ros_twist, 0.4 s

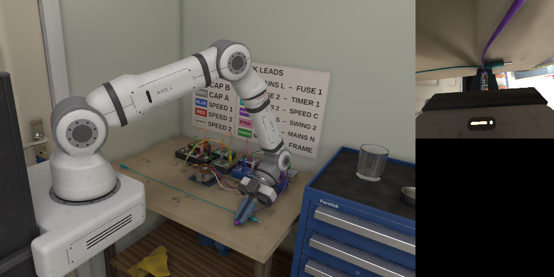R 394 -260 16, -75 12 -65, -16 -99 1, 11. Base. Camera -376 -642 602, 78 52 -36, 56 -82 3

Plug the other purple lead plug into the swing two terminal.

twist: {linear: {x: 0.001, y: 0.002, z: 0.034}, angular: {x: 0.00, y: -0.02, z: 0.00}}
gripper: {position: 0.000}
cmd_vel: {linear: {x: 0.000, y: 0.000}, angular: {z: 0.000}}
